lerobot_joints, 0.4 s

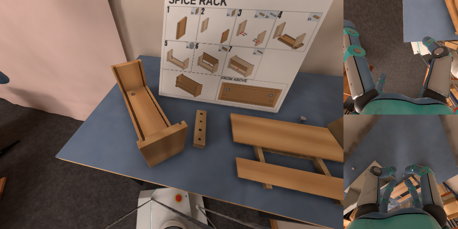R joints 64 90 -66 83 97 -85 -160, 441 -570 257, 0 -5 -100, -98 22 -1, 30, tips 0 -22 123, 22 0 123, 0 22 123, -22 0 123. L joints 83 85 -92 141 -95 70 7, 299 301 206, 2 0 -100, 42 -91 1, 112, tips 0 63 123, 96 0 109, 0 -63 124, -95 0 109. Torso joints 521. Base. Head -5 52. Camera 151 -7 308, 61 -5 -79, -9 -100 0
{"right_j1.pos": 63.6, "right_j2.pos": 89.7, "right_j3.pos": -66.3, "right_j4.pos": 82.7, "right_j5.pos": 96.7, "right_j6.pos": -85.0, "right_j7.pos": -159.6, "right_grip.pos": 24, "right_thumb_x.pos": 0.0, "right_thumb_y.pos": -21.6, "right_thumb_z.pos": 122.8, "right_index_x.pos": 21.8, "right_index_y.pos": 0.0, "right_index_z.pos": 122.7, "right_middle_x.pos": 0.0, "right_middle_y.pos": 21.7, "right_middle_z.pos": 122.9, "right_ring_x.pos": -21.9, "right_ring_y.pos": 0.0, "right_ring_z.pos": 123.2, "left_j1.pos": 82.9, "left_j2.pos": 85.5, "left_j3.pos": -92.0, "left_j4.pos": 141.0, "left_j5.pos": -94.7, "left_j6.pos": 69.7, "left_j7.pos": 7.2, "left_grip.pos": 89, "left_thumb_x.pos": 0.0, "left_thumb_y.pos": 62.9, "left_thumb_z.pos": 123.1, "left_index_x.pos": 96.0, "left_index_y.pos": 0.0, "left_index_z.pos": 108.7, "left_middle_x.pos": 0.0, "left_middle_y.pos": -62.9, "left_middle_z.pos": 123.7, "left_ring_x.pos": -95.3, "left_ring_y.pos": 0.0, "left_ring_z.pos": 109.4, "t1.pos": 521.3, "forward.pos": 0.0, "left.pos": 0.0, "turn_left.pos": 0.0, "pan.pos": -5.1, "tilt.pos": 52.0}

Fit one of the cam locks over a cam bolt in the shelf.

{"right_j1.pos": 64.9, "right_j2.pos": 87.4, "right_j3.pos": -83.7, "right_j4.pos": 96.2, "right_j5.pos": 87.9, "right_j6.pos": -68.7, "right_j7.pos": -136.2, "right_grip.pos": 24, "right_thumb_x.pos": 0.0, "right_thumb_y.pos": -22.0, "right_thumb_z.pos": 122.9, "right_index_x.pos": 21.9, "right_index_y.pos": 0.0, "right_index_z.pos": 122.6, "right_middle_x.pos": 0.0, "right_middle_y.pos": 21.9, "right_middle_z.pos": 122.9, "right_ring_x.pos": -21.8, "right_ring_y.pos": 0.0, "right_ring_z.pos": 123.3, "left_j1.pos": 82.9, "left_j2.pos": 85.4, "left_j3.pos": -92.0, "left_j4.pos": 140.9, "left_j5.pos": -94.6, "left_j6.pos": 69.7, "left_j7.pos": 7.1, "left_grip.pos": 89, "left_thumb_x.pos": 0.0, "left_thumb_y.pos": 62.7, "left_thumb_z.pos": 123.1, "left_index_x.pos": 95.7, "left_index_y.pos": 0.0, "left_index_z.pos": 109.1, "left_middle_x.pos": 0.0, "left_middle_y.pos": -63.5, "left_middle_z.pos": 123.5, "left_ring_x.pos": -97.0, "left_ring_y.pos": 0.0, "left_ring_z.pos": 107.8, "t1.pos": 521.3, "forward.pos": 0.0, "left.pos": 0.0, "turn_left.pos": 0.0, "pan.pos": -5.2, "tilt.pos": 52.0}
